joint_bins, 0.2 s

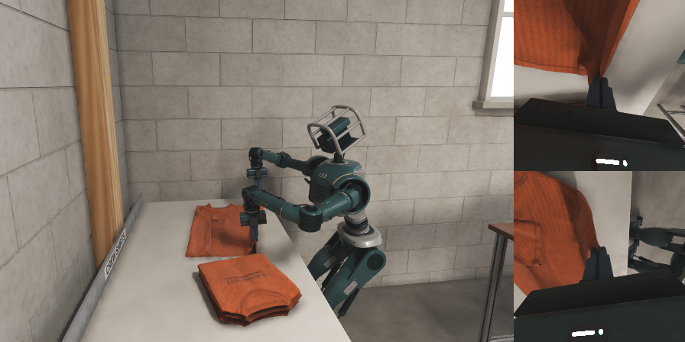R joints 89 66 -70 116 101 -108 137, 378 -289 952, -5 1 -100, -99 -10 5, 3. L joints 84 43 -79 97 91 -101 -39, 463 199 872, -9 0 -100, -99 5 9, 2. Torso joints 288. Base. Camera 670 1663 1527, -14 -96 -23, -99 14 0

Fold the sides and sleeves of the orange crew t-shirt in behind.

133 119 126 111 126 124 127 1 129 124 128 119 129 126 123 0 128 128 128 128
